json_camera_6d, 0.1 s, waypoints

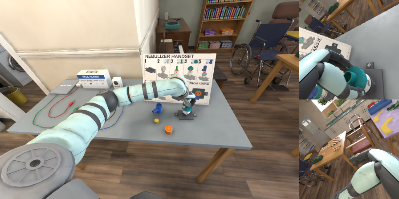R 504 65 64, 24 -49 84, 93 35 -6, 81, tips 13 -10 103, 18 89 104, 3 90 105. L 207 38 616, 7 74 67, -83 41 -37, 43, tips 13 -9 104, 18 -64 105, 3 -65 105. Base. Head 30 36. Camera 534, -7 -73 -68
{"right": {"position": [0.504, 0.065, 0.064], "rotation": [0.266, -0.799, -0.540, 0.933, 0.354, -0.065], "gripper": 0.081, "thumb": [0.013, -0.010, 0.103], "index": [0.018, 0.089, 0.104], "middle": [0.003, 0.090, 0.105]}, "left": {"position": [0.207, 0.038, 0.616], "rotation": [0.554, 0.534, -0.638, -0.830, 0.415, -0.373], "gripper": 0.043, "thumb": [0.013, -0.009, 0.104], "index": [0.018, -0.064, 0.105], "middle": [0.003, -0.065, 0.105]}, "base": [0.000, 0.000, 0.000], "head": [0.526, 0.637]}

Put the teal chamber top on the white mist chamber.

{"right": {"position": [0.504, 0.064, 0.065], "rotation": [0.264, -0.799, -0.540, 0.933, 0.353, -0.066], "gripper": 0.081, "thumb": [0.013, -0.010, 0.103], "index": [0.018, 0.089, 0.104], "middle": [0.003, 0.090, 0.105]}, "left": {"position": [0.207, 0.038, 0.617], "rotation": [0.355, 0.608, -0.710, -0.932, 0.286, -0.221], "gripper": 0.028, "thumb": [0.014, -0.029, 0.101], "index": [0.017, -0.051, 0.102], "middle": [0.003, -0.057, 0.103]}, "base": [0.000, 0.000, -0.001], "head": [0.514, 0.636]}
